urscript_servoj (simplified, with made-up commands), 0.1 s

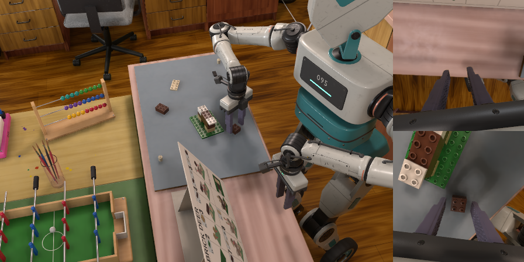R joints 63 59 -68 134 -101 98 -30, 324 -224 859, 0 0 -100, -98 -18 0, 53. L joints 110 43 -109 111 102 -81 56, 420 180 927, 0 0 -100, -16 -99 0, 37. Torso joints 328. Base. Camera 1040 728 2112, -34 -59 -73, -85 52 -3
right: servoj([1.0973, 1.0374, -1.1875, 2.3344, -1.7630, 1.7097, -0.5177])
right: rq_move(148)
left: servoj([1.9270, 0.7547, -1.8962, 1.9436, 1.7863, -1.4093, 0.9720])
left: rq_move(181)
set_torso([0.328])
set_base([0.000, 0.000, 0.0000])

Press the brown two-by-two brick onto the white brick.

right: servoj([1.0784, 1.0369, -1.2000, 2.3311, -1.7906, 1.6928, -0.5212])
